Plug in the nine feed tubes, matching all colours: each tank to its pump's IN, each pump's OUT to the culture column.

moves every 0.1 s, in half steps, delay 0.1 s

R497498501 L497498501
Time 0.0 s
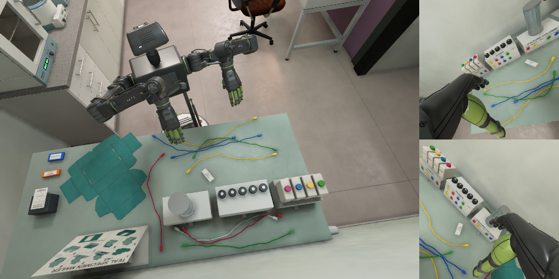C565 R454697354500600500536500407096t515488623i521606624m504606625r487607622l472604602e372674370 L513706405500600500465500594096t515512623i521394624m504394625r487393622l472396602e545695481

Lm500502500
Li498500500m500519499r500511501l500502501
Li496500500m500544485r500542494l502524507
R496498503 Li495500500m502555462r502564467l506554496
Lm502542456r503551448l507561468
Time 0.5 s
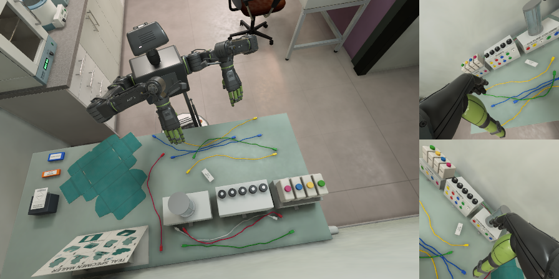C565 R454697354500600500536500407096t515488623i521606624m504606625r487607622l472604602e372674370 L513706405499600500465500594086t515512623i518395624m504427618r487422620l473410608e545695481

Li498500500m502518468r502524456l504538454
Lr501504479l502512463
Lm500501494l500500483
Lm500500496r500499495l501500494
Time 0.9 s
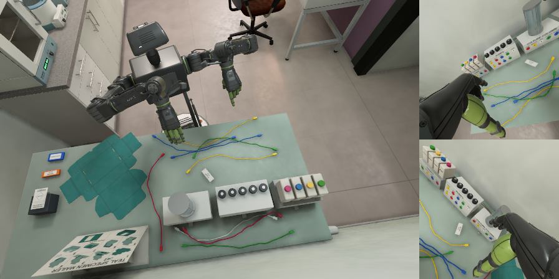C565 R454697354500600500536500407096t515488623i521606624m504606625r487607622l472604602e372674370 L513706405499600500465500594072t515512623i516395624m506456579r490460571l478461565e545695481

Rm500498500
Ri498500500m500481499r500489501l500498501 Lr500500498
Ri496500500m500456485r500458494l502476507 Lr500500499
Ri495500500m502445462r502437467l506446496
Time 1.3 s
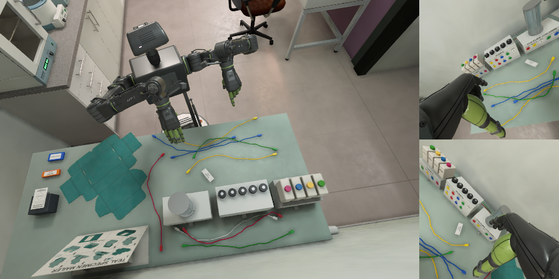C565 R454697354500600500536500407096t515488623i521606624m504601625r487604622l472604603e372674370 L513706405499600500465500594072t515512623i516395624m506456575r490460567l479461559e545695481

Rm502458456r503449447l507439468
Ri498500500m502482468r502476456l505461455
Rr501496479l501489465
Rm500499494l500501483
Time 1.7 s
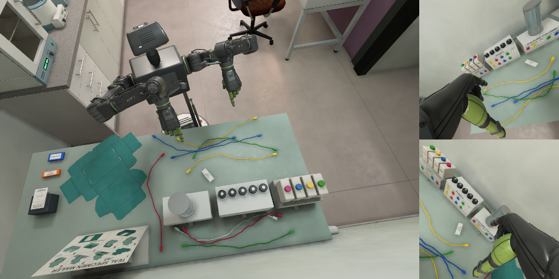C565 R454697354500600500536500407072t515488623i516604624m506544580r490540572l479538570e372674370 L513706405499600500465500594072t515512623i516395624m506456575r490460567l479461559e545695481

Rm500500496r500500498
R497494501r500501496l501500497 L496492503
R497482501e500484500 L496480503e500484500
R496466503r500500498e500466500 L497466501e500466500
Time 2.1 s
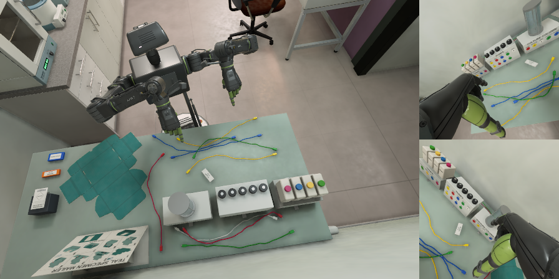C565 R454697354500600500536500407072t515488623i516605624m506544575r490540569l479539560e372674370 L513706405499600500465500594072t515512623i516395624m506456575r490460567l479461559e545695481

R496452503r500500499e500456500 L497454501e500456500
R497446501e504454502 L496446503e499454497
R497448501e504454502 L496446503e499454497
R496454503e502456501 L497452501e500456500
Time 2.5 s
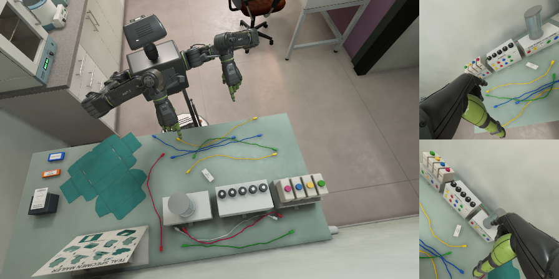C565 R454686354500600500536500407072t515488623i516605624m506544575r490540567l479539560e372665370 L513695405499600500465500594072t515512623i516395624m506456575r490460567l479461559e545686481

R496456503e500458500 L497456501e500458500
R497458501e500460500 L497458501e500460500
R497460501e501462498 L497460501e500462500
R496464503e499464497 L496464503e501464503
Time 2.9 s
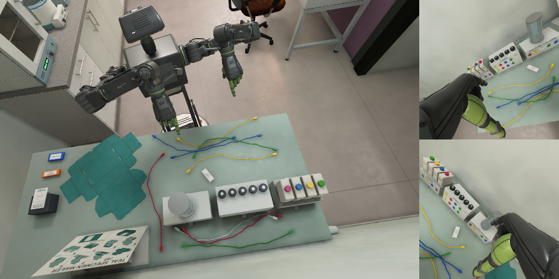C565 R454676354500600500536500407072t515488623i516605624m506544575r490540566l479539560e372656370 L513685405499600500465500594072t515512623i516395624m506456575r490460567l479461559e545677481

R496474503e497470496 L496476503e502470505
hold
hold
hold
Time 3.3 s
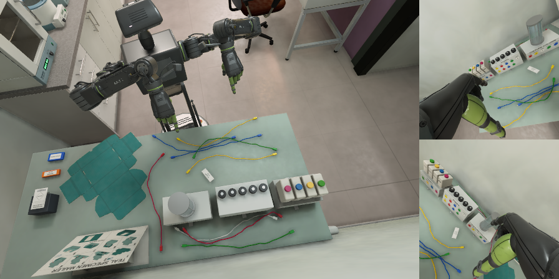C565 R454672354500600500536500407072t515488623i516605624m506544575r490540566l479539560e372649370 L513681405500600500465500594072t515512623i516394624m506456575r490460567l479461559e545671482

hold
hold
B500501500
B501504499
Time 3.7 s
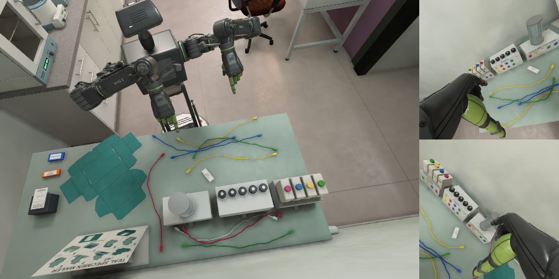C565 R454672354500600500536500407072t515488623i516605624m506544575r490540566l479539560e372650370 L513682405499600500465500594072t515512623i516394624m506456575r490460567l479461559e545671482

R497498501 L497496501 B502511497
B504518494
B506525492
B507531491
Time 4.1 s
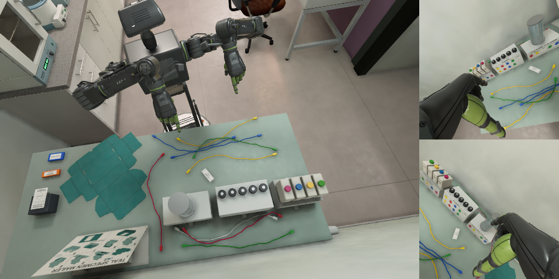C565 R456672354500600500535500406072t515488623i516605624m506544575r490540566l479539560e376650371 L516681405500600500466500594072t515512623i516394624m506456575r490460567l479461559e550671481

B508537489
B509541487
B510546486
B511550485
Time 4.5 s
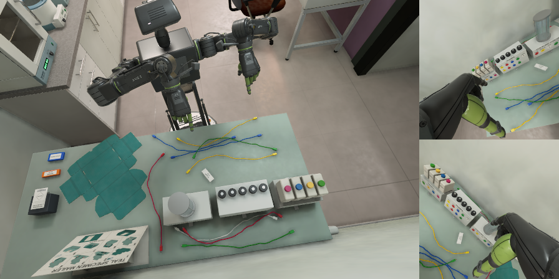C565 R470672355500600500532500405072t515488623i516605624m506544575r490540566l479539560e388650374 L531681403500600500469500595072t515512623i516394624m506456575r490460567l479461559e566671479

B512553483
B513555483
B513557482
B513558482
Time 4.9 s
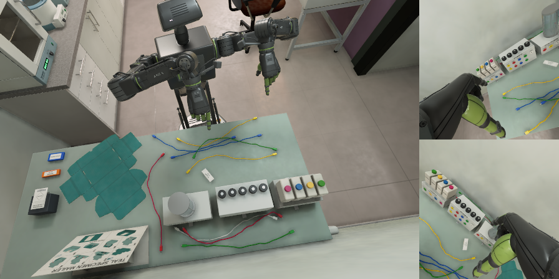C565 R488672356500600500527500404072t515488623i516605624m506544575r490540566l479539560e407650379 L551681401500600500474500597072t515512623i516394624m506456575r490460567l479461559e590671474

B513558482
B513557483
B512556483
B512554483
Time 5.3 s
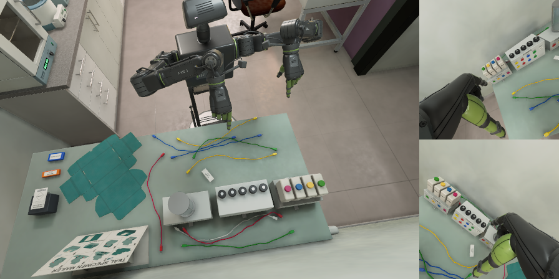C565 R510672355500600500521500402072t515488623i516605624m506544575r490540566l479539560e429650383 L577681396499600500480500598072t515512623i516394624m506456575r490460567l479461559e617671468

B511550484
B510546486
B509542487
B509537488
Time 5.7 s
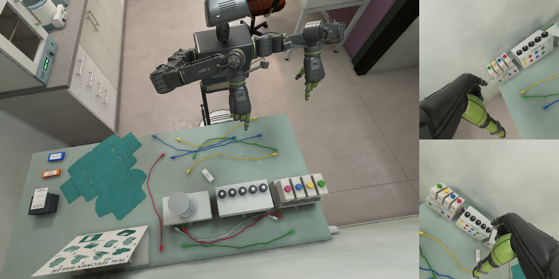C565 R527672354500600500516500401072t515488623i516605624m506544575r490540566l479539560e447650386 L595682392499600500484500599072t515512623i516394624m506456575r490460567l479461559e639671461

B507531490
B505525493
B504519495
B503512496
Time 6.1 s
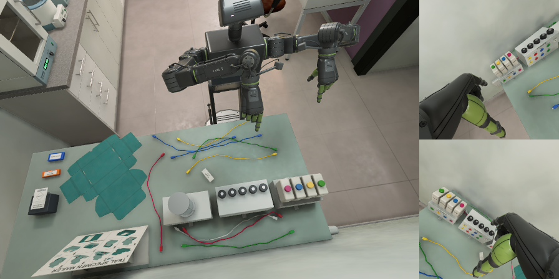C565 R537672353500600500514500401072t515488623i516605624m506544575r490540566l479539560e459650387 L606682388499600500487499599072t515512623i516394624m506456575r490460567l479461559e653670456

B501505498
hold
hold
hold
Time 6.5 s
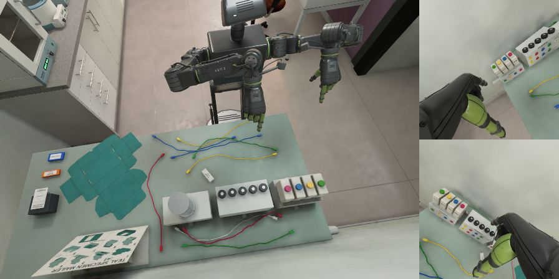C565 R538672352500600500513500401072t515488623i516605624m506544575r490540566l479539560e461650387 L607681388500600500488500599072t515512623i516394624m506456575r490460567l479461559e657670455

hold
hold
hold
hold
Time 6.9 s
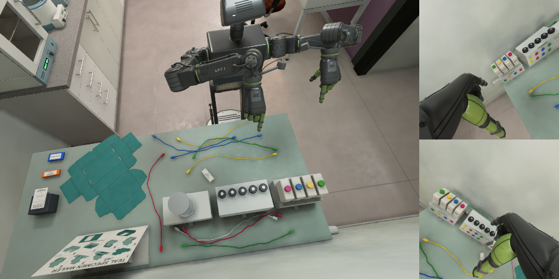C565 R539672353500600500513500401072t515488623i516605624m506544575r490540566l479539560e462650387 L608681388500600500488500599072t515512623i516394624m506456575r490460567l479461559e657671455

hold
hold
R479522502499498502500t500503501i500497501 L491518495t500497501i500503501
R462546502497496503500t500512501i500489501 L487542488t500488501i500511501
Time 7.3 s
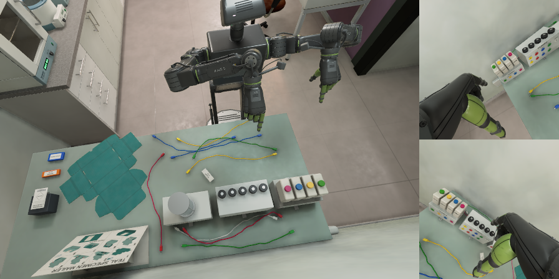C565 R538673353500600499513499401072t515488623i516605624m506544575r490540566l479539560e462650387 L607682388500600500488500599072t515512623i516395624m506456575r490460566l479461559e657671455

R448564500494490507500i500489501 L483560481i500511501
R441574503491482512500t500513500i500487500 L479568478t500487500i500513500
R436580505490478514500t500511500i500487500 L479572478t500489500i500513500
R436582505489478516500t500513500i500487500e431542508 L479574480t500487500i500513500
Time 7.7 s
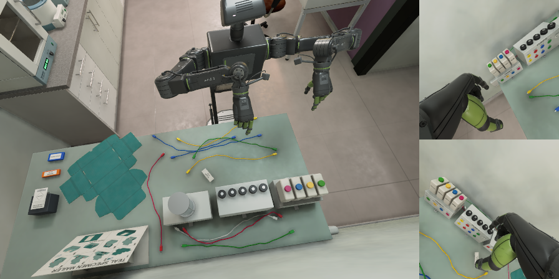C565 R526688352493600494523495403050t515502624i516591625m506544575r490540566l479539560e450657385 L604696383499600501488499599050t515498624i516409625m506456575r490460567l479461559e657674454

R436582505489478516500t500514500i500487500e434540513 L479574480t500486500i500513500
R438580506491478516500t500512500i500488500 L479572480499502498500t500488500i500512500
R440578506490480514500t500510500i500488500 L479572480497506487500t500490500i500512500
R441580504490480514500t500509500i499493500 L477572479498510479500t500491500i500507500e489500458
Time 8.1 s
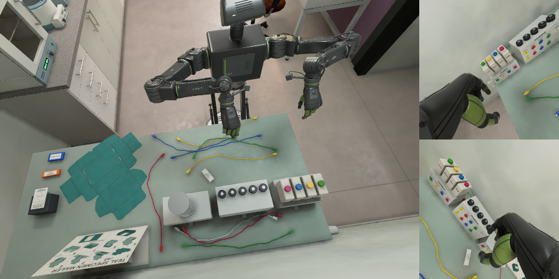C565 R512706352483597484540492409027t515518624i516574625m506544575r490540566l479539560e435667388 L600713378501600500489500599027t515482624i516426625m506456575r490460567l479461559e657678450

R439580504490478514500t500508500i499496500 L474572480496514476500t500492500i500504500
R438582506489478516500t500503500i500497500 L474572480497514474500t500499499i500504499
R438582508489478516500i500499500e439544541 L476576483497514474500t501487497i502517496m500500498r500500498l500499498
R438582508490478514500t500506499i501492499m500500499r500500499l500500499e446542547 L476578481497514474500t500496499i500504499m500500499r500500499l500499500
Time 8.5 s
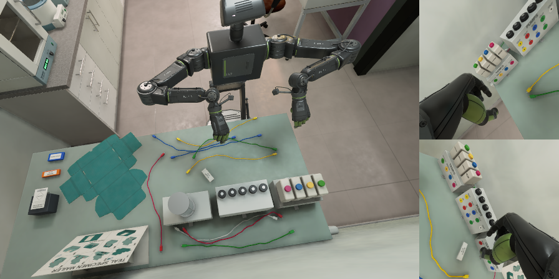C565 R501723352476594474553490416016t515525624i515569625m506544574r490540566l479539560e422678394 L596728374517598498498503600016t515475624i516431625m506456575r490460566l479461559e654679439

R438582508490478514500t500501500i500499500m500499500e444544553 L478578482497514474500t501485497i501512497m500500498r500500498l500500499
R440584508489480516500t501507498i501493498m500500499r500500499l500500499 L478576482497514474500t500501500i499497501m500500501r500500501l500500501
R440584508489480516500t500499500i499502500m500500501r500500501l500500501 L478576483497514474500t499506502i498493502
R440584506488478515500r500500501 L477578485497514474500i498490503l500500501
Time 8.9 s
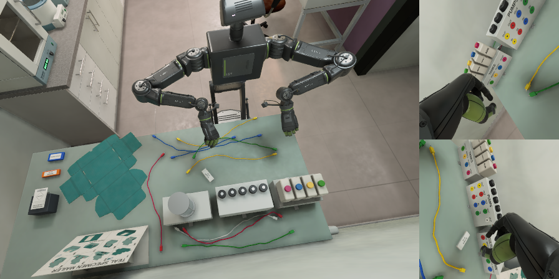C565 R485744353470587461569492428009t516530623i516563624m506543574r490540566l479539559e410688405 L591747369538592492511504599002t516466622i516442623m506456573r490460566l479461559e647684425

R440584506488478515500 L479578486497514474500
R442584509488478513500 L481578486497514474500
R442584509488478513500l500500499 L480580488497516474500e446536448
R443584511489480516500r500500499e484518537 L479580492496516476500
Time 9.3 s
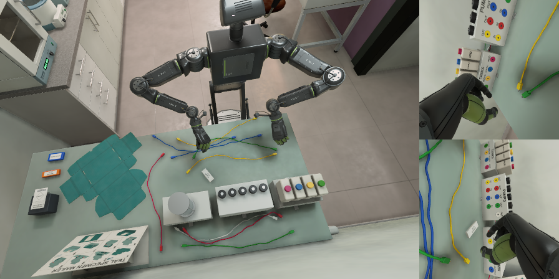C565 R471763354468579448581495442013t515527624i515566625m506544575r490540567l479539560e402696418 L587765365554583486522502597014t515474625i515434626m506456574r490460566l478461559e638694413

R449576513490482514500e491512525 L483572495496512478500
R459566514491482512500e495512517 L487564501497510481500
R470558517e497514510 L492552506499508487500
R481542517e501514504 L495538509500504494500
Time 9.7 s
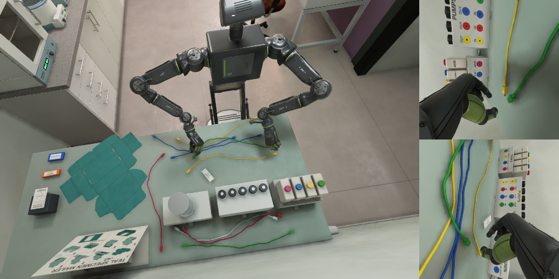C565 R460780356468572439589500454013t515527624i515566625m506544575r490540566l478539559e399699425 L583781364565573478531500595014t515474625i515434626m506456574r490460566l478461559e626702404

R492520512e499506502 L498520508
R499504504
hold
hold
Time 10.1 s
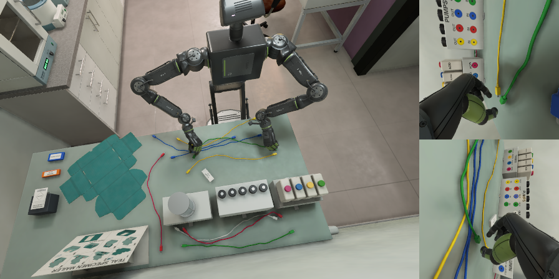C565 R458785358468572439589500454013t515527624i515566625m506544575r490540566l478539559e399701425 L583784364566572478532500595014t515474625i515434626m506456574r490460566l478461559e623706403

hold
hold
R503494503 L503496503
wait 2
L501498502
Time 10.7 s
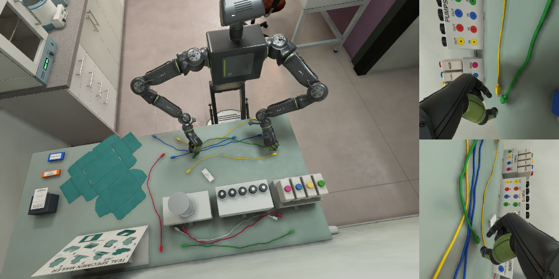C565 R459784358468572439589500454013t515527624i515566625m506544575r490540566l478539559e399701425 L583784365566572478532500595014t515474625i515434626m506456574r490460566l478461559e624706403

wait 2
Le511518511
Le525544530
L501500504e528560541
Le525564546
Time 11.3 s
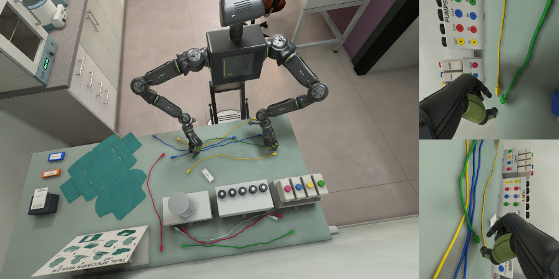C565 R459784358468572439589500454013t515527624i515566625m506544575r490540566l478539559e399701426 L583784365566572478532500595014t515474625i515434626m506456574r490460566l478461559e626710406

Le518564547
Le514562547
Le508560548
Le503558549
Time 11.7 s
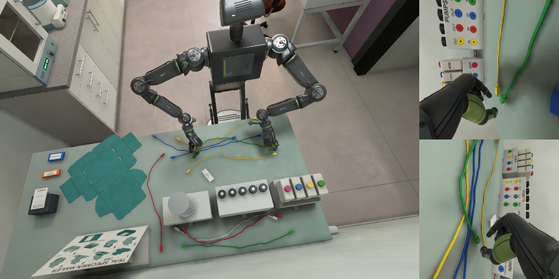C565 R459784358468572439589500454013t515527624i515566625m506544575r490540566l478539559e399701425 L582784365566572478532500595014t515474625i515434626m506456574r490460566l478461559e630724416

Le497558547
Le493556548
Le488556551
Le482556551
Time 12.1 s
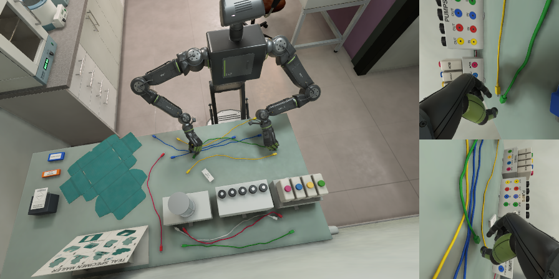C565 R459784358468572439589500454013t515527624i515566625m506544575r490540566l478539559e399701425 L583784365566572478532500595014t515474625i515434626m506456574r490460566l478461559e630737427

L501500504501502498500e476554549
L499498504e472552550
L499498502e465552551
Le458552553
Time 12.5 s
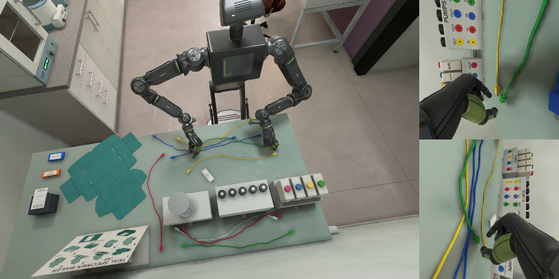C565 R459784358468572439589500454013t515527624i515566625m506544575r490540566l478539559e399701425 L583784365566572478533499595014t515474625i515434626m506456574r490460566l478461559e625749438

L499498502e452548553
L499498502e444546551
Le438542551
Le447532541
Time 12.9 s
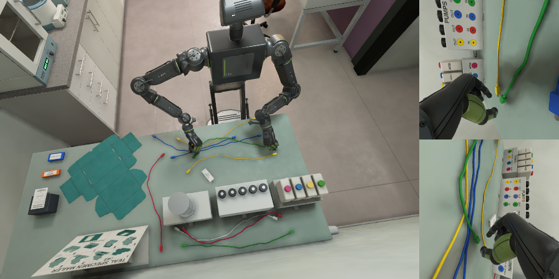C565 R459784358468572439589500454013t515527624i515566625m506544575r490540566l478539559e399701425 L583784365566572478532500595014t515474625i515434626m506456574r490460566l478461559e614760450

hold
hold
hold
hold
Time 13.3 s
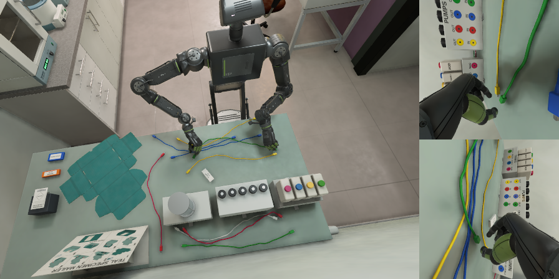C565 R459784358468572439589500454013t515527624i515566625m506544575r490540566l478539559e399701425 L583784365566572478532500595014t515474625i515434626m506456574r490460566l478461559e608764455

hold
hold
Re497510512
R501496502499498502500e494516521
R501496502e497518520
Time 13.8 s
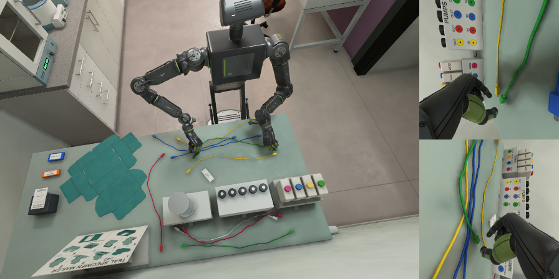C565 R459784358468572439589500454013t515527624i515566625m506544575r490540566l478539559e399702426 L583784365566572478532500595014t515474625i515434626m506456574r490460566l478461559e608764455

Re498514516
Re498514514 L501500502
Re498514516
Re497516518
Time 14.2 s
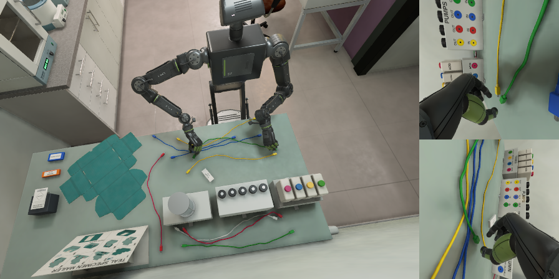C565 R459784358468572438589500454013t515527624i515566625m506544575r490540566l478539559e398705430 L583784365566572478532500595014t515474625i515434626m506456574r490460566l478461559e608764455

Re498514516
Re500518516
Re499518518
Re500516516
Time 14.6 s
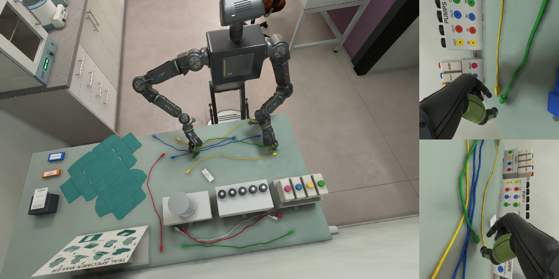C565 R459784358468572439589500454013t515527624i515566625m506544575r490540566l478539559e397708434 L583784365566572478532500595014t515474625i515434626m506456574r490460566l478461559e608764455

R502496501e502518517
Re503522518
R502498501e502524521
Re504526524
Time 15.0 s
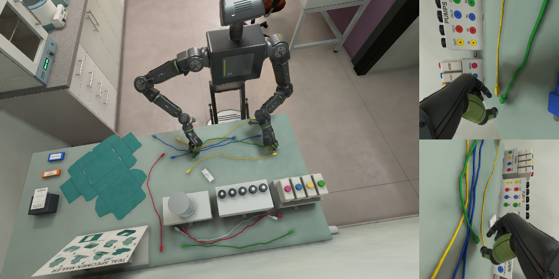C565 R459784358468572439589500454013t515527624i515566625m506544575r490540566l478539559e398713438 L583784365566572478532500595014t515474625i515434626m506456574r490460566l478461559e608764455

Re505528526
Re507532527
Re509534529
R504496501e512538530
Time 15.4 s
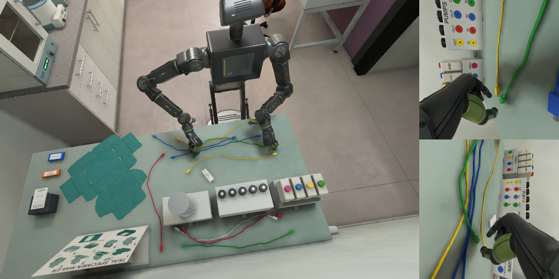C565 R459784358468573439589500454013t515527624i515566625m506544575r490540566l478539559e399719443 L583784365566572478532500595014t515474625i515434626m506456574r490460566l478461559e608764455

Re514540533
Re518542534
R502496501499498502500e521542535
Re525544536
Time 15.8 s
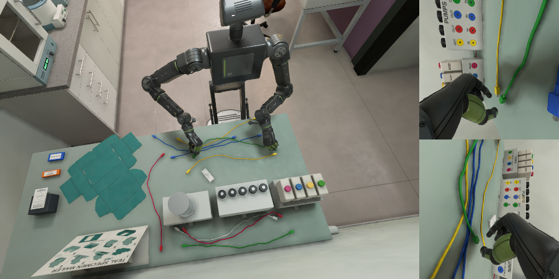C565 R459784358468573439589500454013t515527624i515566625m506544575r490540566l478539559e402727450 L583784365566572478532500595014t515474625i515434626m506456574r490460566l478461559e608764455

Re528546535
hold
hold
hold
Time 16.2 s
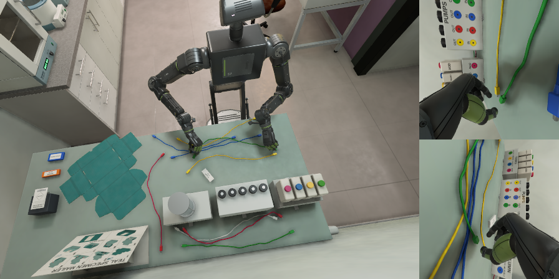C565 R459784358468572439589500454013t515527624i515566625m506544575r490540566l478539559e407735457 L583784365566572478532500595014t515474625i515434626m506456574r490460566l478461559e608764455

R501502502 L502502501
R501520502498502499500 L498518499
R501540502 L496536499
R501540502 L496536499
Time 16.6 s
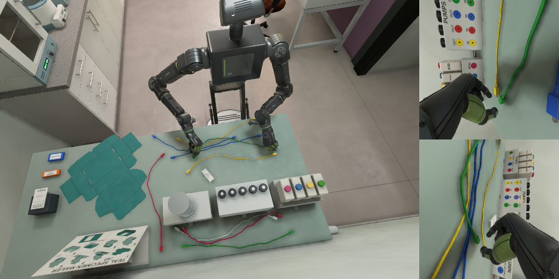C565 R459786358468572438589500454013t515527624i515566625m506544575r490540566l478539559e408737457 L583786365566572478532500595014t515474625i515434626m506456574r490460566l478461559e607764455

R502528501 L500528500
R502516501 L501516502
hold
hold
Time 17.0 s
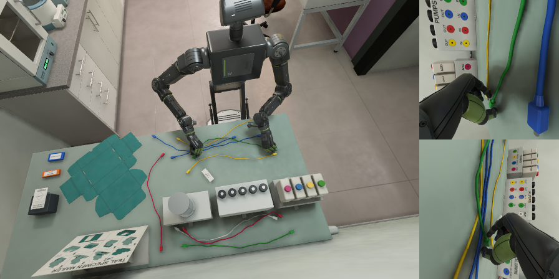C565 R459793358468572438589499454013t514527624i515566625m506544575r490540566l478539559e410740459 L582792364566572478532500595014t515474625i515434626m506456574r490460566l478461559e606765456

Ri500501501
Rt501504501i500497501 Lt501493500i501506500
R501500502i500496500
R499498502t501505500i501494500 Li501507500
Rt501506500i501493500 L502502501t500494499i501508499
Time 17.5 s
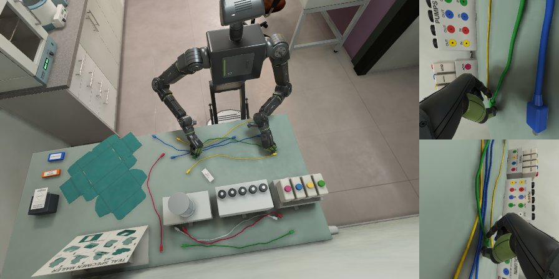C565 R459792358468572438589499454011t514528625i515565626m506543575r490540566l478539559e410740459 L582792364566572477532500595011t515471625i515434626m506456574r490460566l478461559e606765456

Rt501506500i501494500 Li501508499
Rt501505500i501493500 Lt500496500i501508499
Ri501492499 Lt501499500i501505499
Rt501506498i501493498m500500499 Lt501494498i502509497m500500499r500500498l501500499
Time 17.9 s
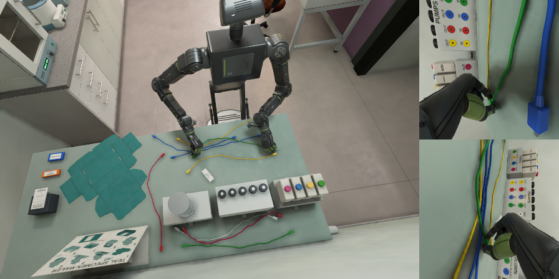C565 R459792358468572438589499454003t515534625i515560626m506543575r490540566l478539559e410740459 L582792364566572477532501595002t515465624i515440626m506456574r490460566l478461559e606765456

Rt501511496i502488495m500500497r500500498l501500498 Lt501488496i502514495m500500497r500500497l501500497
Rt502516494i503484493r500500497 Lt501486495i503515494
Rm500500497r500500497l501500497 L501502502t501486495i503516494m500500497r500500497l501500497
R502498499t502518494i504482493m500500497r500500497 L502500501t501483494i503518493m500500497r500500497
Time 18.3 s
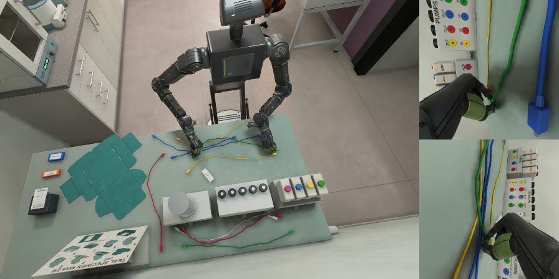C565 R459792358468572438589499454001t515535624i516558626m506544572r490540564l479539558e410740459 L582792364566572477532500595001t515464624i516441626m506456572r490460564l479461557e606765456

R507480483t503526489i505474488m500500497r500500497l500500498 L504486487t503476490i505526489m500500497l500500498
R514462464t503527489i504473488m500500497r500500497l500500498 L504470470t503475489i505527488m500500497r500500497l500500498
R526446451t503523490i502476489m500500497r500500497l500501498 L507460458499502502500t502481493i503520492m500500497l500500498
R535444449500498500500t504515495i502484494m500500497r500501497l501501498e510508441 L512456456499504502500t501488496i502512496m500500497r500499497l500499498
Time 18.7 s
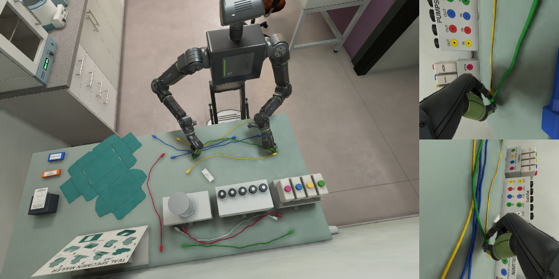C565 R460788354468572438589500454000t514536624i517558626m506544569r490540561l479539555e410740454 L582789361566572477532500595000t515464624i516442626m506456569r490460561l479461554e606764453

R536450458500492500500t503512496i501487495m500500497l500501498e507502444 L516458463500514500500m500500497r500499497l500499498
R538460467500486500500m500500497r500501498l500501498 L518464472500526500500m500500497
R541464472500482500500t503513496m500500497 L524468473500532500500m500500497r500499498l500499499
R547466472500480500500m500501498r499501499l500501499 L530468473500534500500t502487496i503514495m500499498l500499499
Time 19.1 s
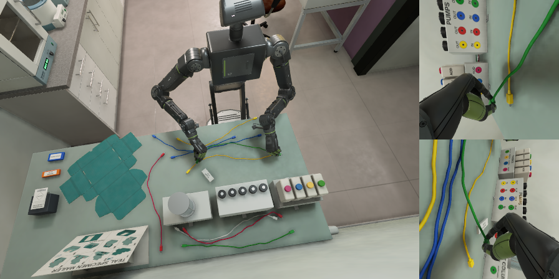C565 R468778344471572437591500459001t514535624i516558626m506544565r490541558l479541552e411740442 L585781352563572470543500590001t515464624i516442626m506456565r490459557l479460552e610761447

R553472473500480500500 L536470475500534500500t502484494i503517493r499499499
R559476475500480500500 L540474476502536501500t502482493i503520492r499498499
R561482475500480500500i502488496m500500499r500501499l500500499 L545480479501536502500t502479492i503522491
R560486477500480500500 L551486481501536502500t503476490i504524489
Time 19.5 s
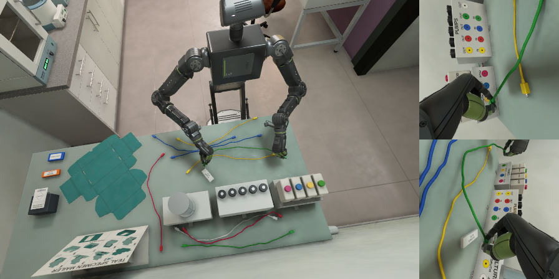C565 R480772337481572433596500473002t515535624i516557626m506545563r490541557l478542552e414739430 L591774345553572455565499576001t515464624i516442626m506455563r490458556l478459551e625752445

R560494477500480500500 L552492483500536500500t504474489i505526488
R560500477500480500500 L552498485500536500500i501526487
R561506475501480498500 L551506487501536502500t506478491i502523489
R557512472499482498500 L552512485501536502500t506475490i505525489
